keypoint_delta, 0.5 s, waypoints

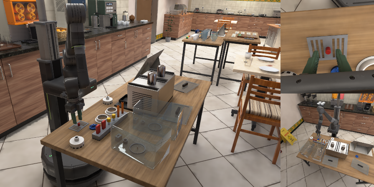R -345 670 1059, 7 100 -3, 42 -1 91, 37. Base. Camera 714, 2 42 91, 100 -4 0

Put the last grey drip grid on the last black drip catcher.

R502527501498500500500501499 B500500500
